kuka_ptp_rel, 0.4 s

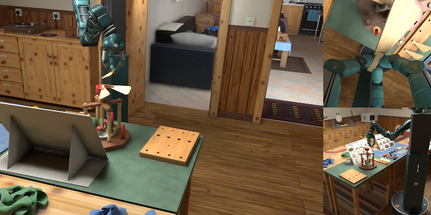R joints -87 45 85 31 -103 142, 53 527 1099, 1 -3 -100, 76 -65 3, 11, tips 0 -16 152, 10 6 151, -11 6 151. Torso joints 775. Base. Camera 473 1877 1502, -41 -83 -38, -90 43 5

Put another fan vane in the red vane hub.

PTP_REL {A1 4.74, A2 5.54, A3 -12.93, A4 -11.37, A5 12.89, A6 10.98}
GRIP(0.0)
